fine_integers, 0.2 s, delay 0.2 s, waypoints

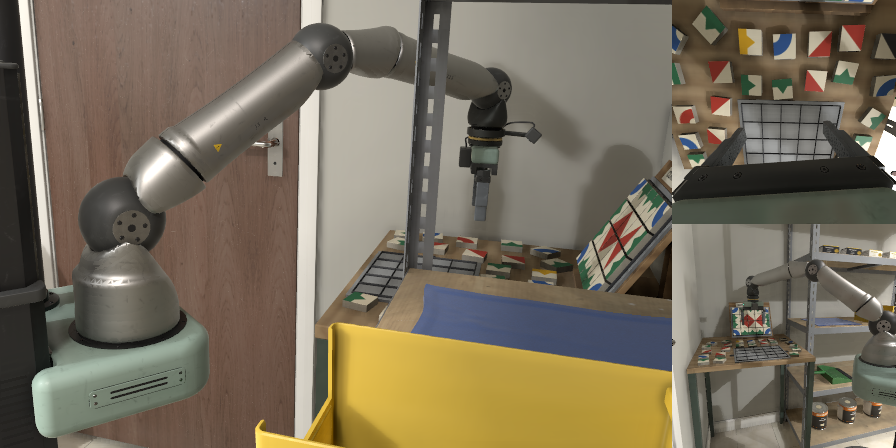R 703 -60 151, 0 0 -100, -71 -71 0, 110. Base. Camera -231 -885 443, 56 78 -27, 82 -58 3
70328,-5988,15141,29020,-12023,-63,11000,0,0,0

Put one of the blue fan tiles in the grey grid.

70328,-5988,11141,29022,-12026,-49,11000,-42,44,2
